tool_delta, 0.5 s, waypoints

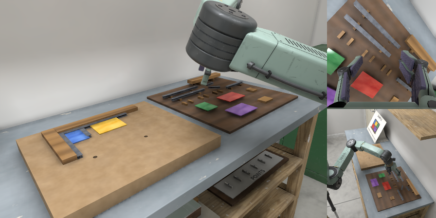R 141 222 839, -20 93 29, 17 -26 95, 84. Base. Camera 313, -1 39 92, 100 3 0

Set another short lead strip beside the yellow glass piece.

R437575516497493478499 B500500500
